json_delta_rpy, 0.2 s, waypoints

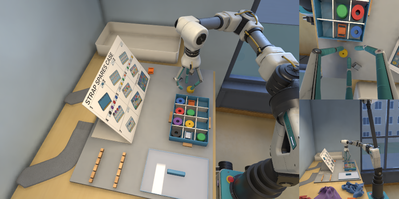R 423 -318 87, -1 0 -100, 90 -44 -1, 42, tips 0 -27 199, 24 14 199, -23 14 199. Base. Camera 464 353 816, 14 -60 -79, -98 -18 -3

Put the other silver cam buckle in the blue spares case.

{"arm": {"position": {"x": 25.2, "y": -66.2, "z": -4.5}, "rotation": {"roll": -0.1, "pitch": -0.4, "yaw": -4.0}, "thumb": {"thumb_x": 0.0, "thumb_y": -0.2, "thumb_z": 0.0}, "index": {"index_x": 0.3, "index_y": 0.2, "index_z": 0.1}, "middle": {"middle_x": -0.2, "middle_y": 0.2, "middle_z": 0.1}}, "base": {"forward": 0.0, "left": -0.2, "turn_left": 0.0}}
